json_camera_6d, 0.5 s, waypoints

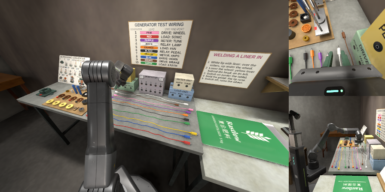R -249 -79 875, -55 49 67, 45 -50 74, 26. Base. Head -42 34. Camera 500, 0 -82 -57
{"arm": {"position": [-0.249, -0.079, 0.875], "rotation": [-0.702, -0.710, -0.056, 0.451, -0.504, 0.737], "gripper": 0.026}, "base": [0.000, 0.000, 0.000], "head": [-0.739, 0.601]}

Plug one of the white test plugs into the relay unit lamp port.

{"arm": {"position": [-0.261, -0.045, 0.916], "rotation": [-0.699, -0.713, -0.049, 0.458, -0.500, 0.735], "gripper": 0.026}, "base": [0.000, 0.000, 0.000], "head": [-0.738, 0.602]}
